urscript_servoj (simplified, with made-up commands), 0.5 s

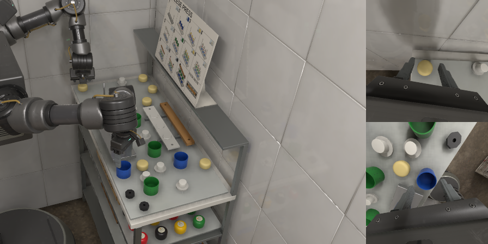R joints 118 46 -127 127 -66 6 40, 427 -321 91, 0 0 -100, -81 -59 0, 67. L joints 114 -1 -144 120 -75 1 93, 465 298 75, 17 66 -73, 97 -25 0, 60. Torso joints 719. Base. Camera -50 -1458 1219, 43 67 -60, 88 -47 9
right: servoj([2.0508, 0.7974, -2.2129, 2.2114, -1.1522, 0.1004, 0.7003])
right: rq_move(100)
left: servoj([1.9820, -0.0118, -2.5175, 2.0895, -1.3046, 0.0183, 1.6280])
left: rq_move(116)
set_torso([0.719])
set_base([0.000, 0.000, 0.0000])

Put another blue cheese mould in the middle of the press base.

right: servoj([2.0319, 0.7965, -2.2151, 2.2116, -1.1456, 0.0754, 0.7017])
set_base([0.000, 0.000, -0.0003])
